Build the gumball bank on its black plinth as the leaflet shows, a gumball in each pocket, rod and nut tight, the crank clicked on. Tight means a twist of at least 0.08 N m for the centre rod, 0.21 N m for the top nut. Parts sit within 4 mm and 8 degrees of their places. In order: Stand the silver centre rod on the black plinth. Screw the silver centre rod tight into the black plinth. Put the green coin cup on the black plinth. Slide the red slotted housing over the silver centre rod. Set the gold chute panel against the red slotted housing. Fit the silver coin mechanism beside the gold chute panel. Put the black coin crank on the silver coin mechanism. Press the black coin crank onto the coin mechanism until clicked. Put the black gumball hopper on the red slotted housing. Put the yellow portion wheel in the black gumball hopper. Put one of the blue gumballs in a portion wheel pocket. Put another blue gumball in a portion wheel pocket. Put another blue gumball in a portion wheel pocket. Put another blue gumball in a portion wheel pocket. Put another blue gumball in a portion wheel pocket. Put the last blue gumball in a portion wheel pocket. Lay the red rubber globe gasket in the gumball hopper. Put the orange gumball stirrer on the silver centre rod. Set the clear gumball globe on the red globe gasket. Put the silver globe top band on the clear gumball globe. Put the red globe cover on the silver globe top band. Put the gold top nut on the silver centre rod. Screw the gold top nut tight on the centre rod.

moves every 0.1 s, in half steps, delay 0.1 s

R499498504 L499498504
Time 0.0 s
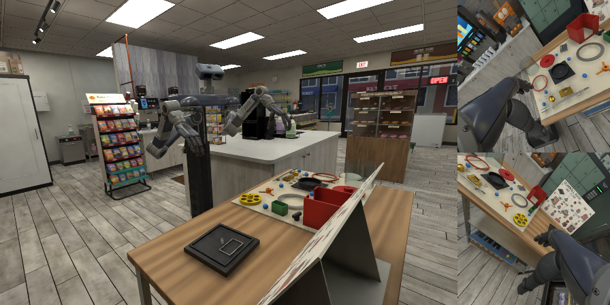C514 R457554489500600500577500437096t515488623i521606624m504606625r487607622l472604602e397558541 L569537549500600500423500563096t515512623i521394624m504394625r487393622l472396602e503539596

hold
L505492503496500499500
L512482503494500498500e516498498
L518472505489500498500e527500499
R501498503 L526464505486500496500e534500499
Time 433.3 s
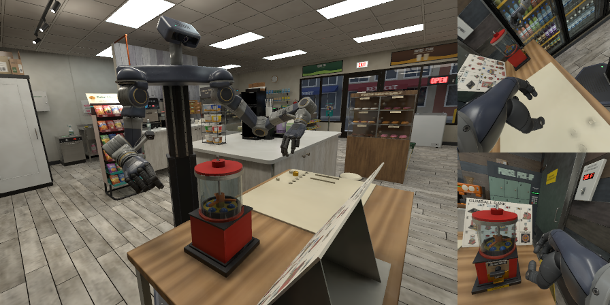C514 R451559391564576488528462412008t517531606i518564608m507543574r490540566l479539559e387564487 L571562494496600504573500568048t515485624i524422625m506421625r490460566l478461560e545535559

L542546577497526497500
L542548577497528497500e507478518
L544548578497528497500
L546548576497526497500
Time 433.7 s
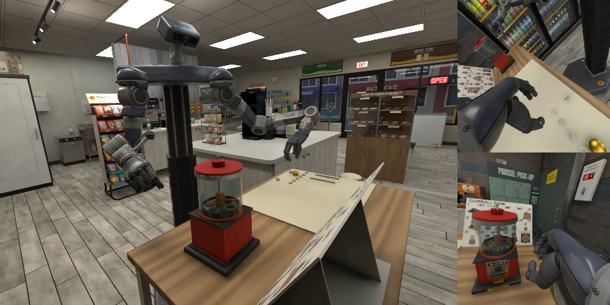C514 R451559391564576487528462412008t517531606i518564608m507543574r490540566l479539559e387564487 L581573512498600503586500552048t515485624i524422625m506421625r490460566l478461560e546531563

L543548573497526497500
L541546570497526497500
L533538561499522498500
L525526545499516498500
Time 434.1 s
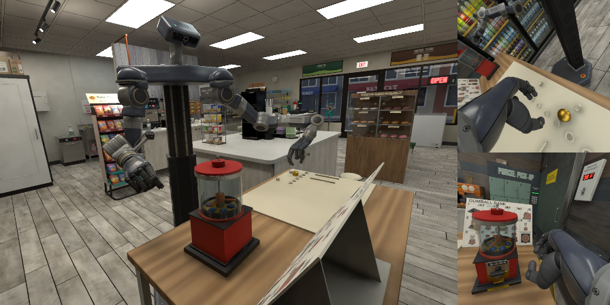C514 R451559391564576487528462412008t517531606i518564608m507543574r490540566l479539559e387564487 L591584528499600500594500535048t515485624i524422625m506421625r490460566l478461560e549527562

L512512524
hold
hold
hold
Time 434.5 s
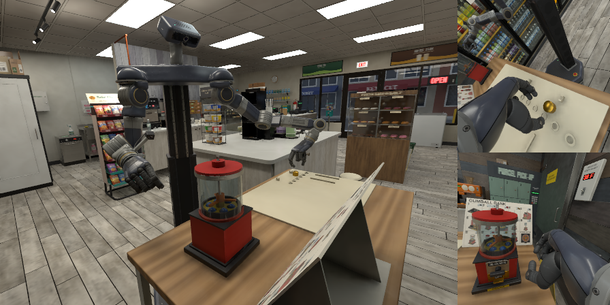C514 R451559391564576488528462412008t517531606i518564608m507543574r490540566l479539559e387564487 L593586532500600500595500530048t515485624i524422625m506421625r490460566l478461560e550526561

hold
hold
L497500500
L496500498
L496498498500502500500
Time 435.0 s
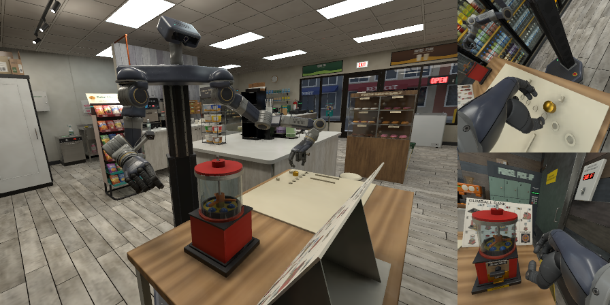C514 R451559391564576488528462412008t517531606i518564608m507543574r490540566l479539559e387564487 L593586532500600500595500530048t515485624i524422625m506421625r490460566l478461560e550526561

L497498500
hold
hold
L494514508
L492530515500498500500
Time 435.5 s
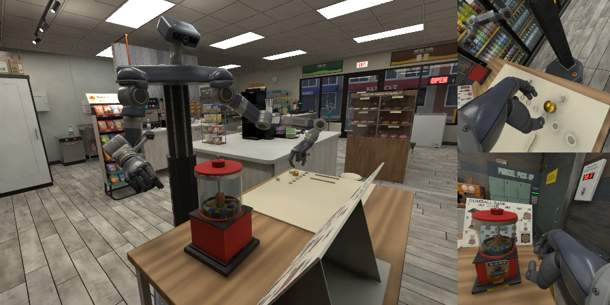C514 R451559391564576488528462412008t517531606i518564608m507543574r490540566l479539559e387564487 L593587532500600500596500529048t515485624i524422625m506421625r490460566l478461560e550526561

L490540516
L492544515
L495542509
L495534504
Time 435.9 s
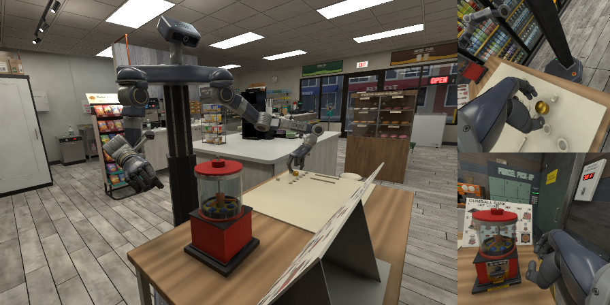C514 R451559391564576487528462412008t517531606i518564608m507543574r490540566l479539559e387564487 L592596535500600500595500530048t515485624i524422625m506421625r490460566l478461560e549529560

L497518500
hold
hold
hold
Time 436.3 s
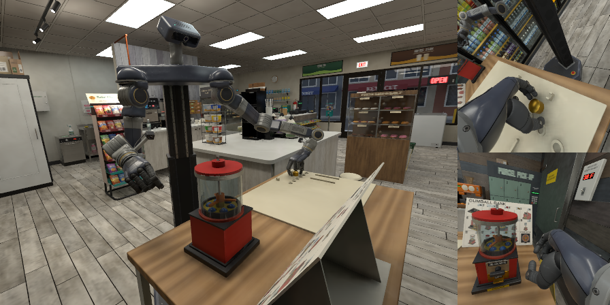C514 R451559391564576488528462412008t517531606i518564608m507543574r490540566l479539559e387564487 L592600535500600500595500530048t515485624i524422625m506421625r490460566l478461560e549530559

hold
Lt500495500i500504500m500503500
Li500505500m500504500
Lt500495500m500504500
Lt500496500i500504500m500504500
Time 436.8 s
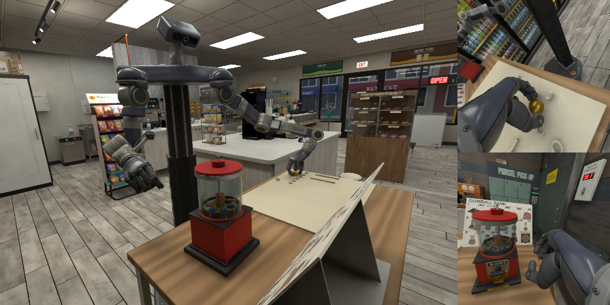C514 R451559391564576488528462412008t517531606i518564608m507543574r490540566l479539559e387564487 L592600535500600500595500530040t515480624i524427625m506425625r490460566l478461560e549530559

Lt500496500i500504500m500504500
Lt500496500i500504500m500504500
Lt500496500i500504500m500504500
Lt500496500i500504500m500504500
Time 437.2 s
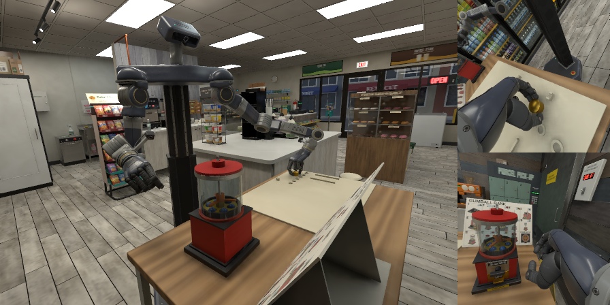C514 R451559391564576488528462412008t517531606i518564608m507543574r490540566l479539559e387564487 L592600535500600500595500530030t516476624i524431625m506430625r490460566l478461560e549530559

Lt499496500i500504500m500504500
Lt499501500i500505500m500504500
Li500499500m500504501
Lt500498499i500501499m500499500
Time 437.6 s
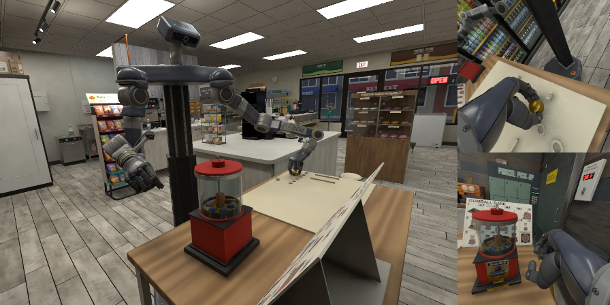C514 R451559391564576488528462412008t517531606i518564608m507543574r490540566l479539559e387564487 L592600535500600500595500530027t515476625i524434626m506435625r490460566l478461560e549530559

Lt501490498i500503499m500501499l500500499
Lt501485497i499507499m500504498r500500497l501500497
hold
Li499507498r500500497l501499497
Lr500500497l501500498
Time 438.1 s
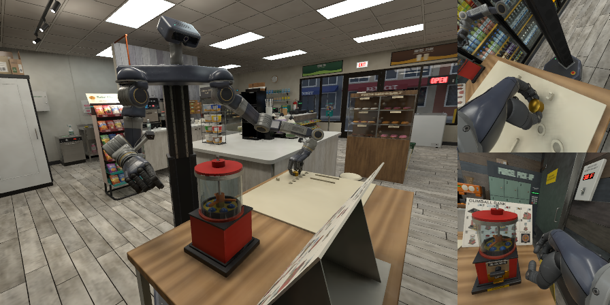C514 R451559391564576488528462412008t517531606i518564608m507543574r490540566l479539559e387564487 L592600535500600500595500530024t515473624i524434626m506434625r490460563l479461557e549530559

Lt502489497l500500498
Lr500500497l500500498
L497494503
L497476503r500499497l500499498e499490514
